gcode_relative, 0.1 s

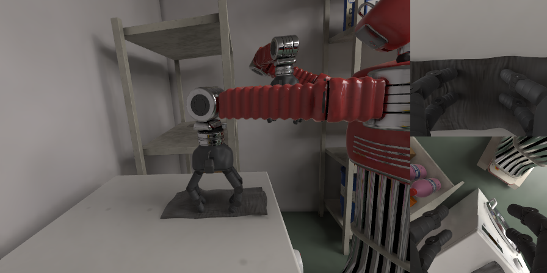R 361 -158 1007, 0 -1 -100, -54 84 -1, 76, tips 18 -46 146, 18 46 147, -18 46 147, -18 -46 147. L 684 56 866, 0 0 -100, 93 -36 0, 56, tips 18 36 147, 18 -36 147, -18 -36 146, -18 37 147. Camera 790 500 1130, -20 -96 -21, -97 22 -9

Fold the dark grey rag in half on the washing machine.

T1 G91 G1 X0.0 Y0.0 Z0.0 A0.0 B0.0 C0.0 S75.9
T2 G91 G1 X-5.3 Y-16.0 Z0.1 A0.0 B0.0 C0.0 S55.6
